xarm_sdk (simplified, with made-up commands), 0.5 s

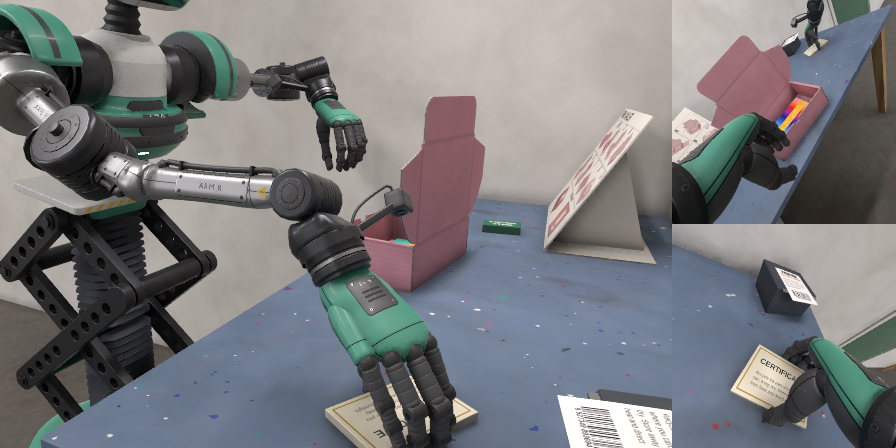R 766 -337 794, 9 9 -99, 87 -49 3, 85, tips 15 -4 124, 21 93 125, 4 98 125, -13 93 121, -28 92 108. L 422 198 936, 8 -5 -100, -86 51 -10, 30, tips 15 -24 125, 21 -69 126, 4 -70 125, -12 -69 121, -28 -71 109. Base. Camera 904 -760 1089, -43 87 -25, 89 45 1
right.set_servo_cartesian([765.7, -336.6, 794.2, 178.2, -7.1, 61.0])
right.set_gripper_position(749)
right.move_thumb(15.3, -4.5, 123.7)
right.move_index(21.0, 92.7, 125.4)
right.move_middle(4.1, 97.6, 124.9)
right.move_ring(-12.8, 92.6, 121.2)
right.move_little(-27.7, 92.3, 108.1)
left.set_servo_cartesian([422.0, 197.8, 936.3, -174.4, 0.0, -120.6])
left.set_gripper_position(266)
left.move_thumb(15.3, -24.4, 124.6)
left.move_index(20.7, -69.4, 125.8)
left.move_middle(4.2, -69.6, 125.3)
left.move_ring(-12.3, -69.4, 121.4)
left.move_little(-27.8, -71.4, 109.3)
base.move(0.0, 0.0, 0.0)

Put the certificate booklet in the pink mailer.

right.set_servo_cartesian([764.7, -336.8, 788.8, 178.7, -7.1, 60.9])
right.set_gripper_position(594)
right.move_thumb(16.3, 22.5, 125.1)
right.move_index(20.9, 81.3, 126.5)
right.move_middle(4.1, 93.9, 125.8)
right.move_ring(-11.9, 88.3, 122.2)
right.move_little(-27.2, 92.8, 108.1)
left.set_servo_cartesian([422.9, 197.3, 936.1, -174.5, 0.0, -120.6])
left.set_gripper_position(265)
left.move_thumb(15.2, -24.5, 124.6)
left.move_ring(-12.2, -69.6, 121.4)
left.move_little(-27.9, -70.8, 109.3)
base.move(0.0, -0.2, 0.0)
